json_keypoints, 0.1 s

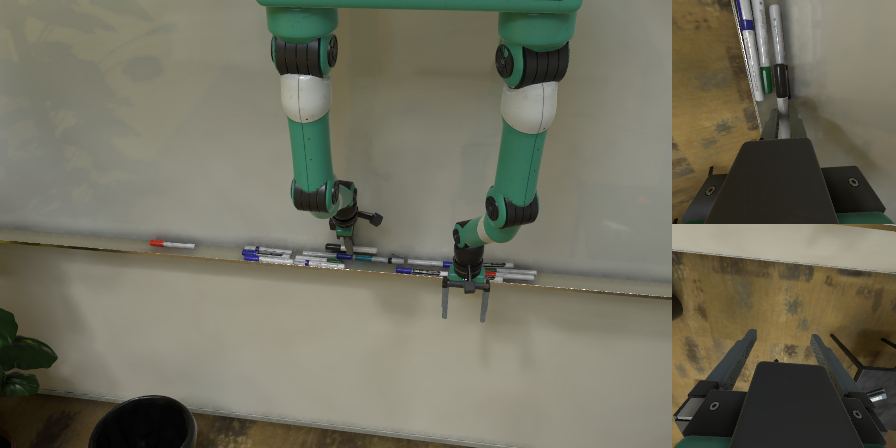R 151 -122 717, 0 0 -100, 0 -100 0, 80. L 304 185 783, 39 0 -92, 92 0 39, 14. Base. Camera -1227 -113 1910, 81 18 -56, 19 -98 -4
{"right": {"points": [150.7, -121.7, 836.7, 150.7, -71.7, 716.7, 150.7, -171.7, 716.7]}, "left": {"points": [257.2, 185.2, 893.0, 319.9, 185.2, 789.3, 288.5, 185.2, 775.9]}, "base": [0.0, 0.0, 0.000]}

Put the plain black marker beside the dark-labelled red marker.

{"right": {"points": [150.8, -120.1, 836.6, 150.8, -70.1, 716.6, 150.8, -170.1, 716.6]}, "left": {"points": [257.2, 186.7, 893.2, 313.4, 186.8, 786.7, 295.0, 186.8, 778.9]}, "base": [0.0, 31.8, 0.000]}
